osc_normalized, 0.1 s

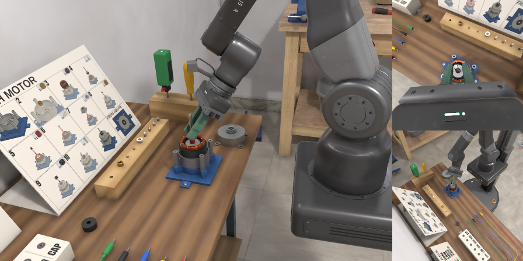R 426 -41 116, 53 29 -80, 48 -88 0, 22. Camera 178 674 579, 27 -81 -52, -96 -27 -7

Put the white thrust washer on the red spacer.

[-0.001, 0.000, 0.112, 0.000, 0.000, 0.000, 0.60]
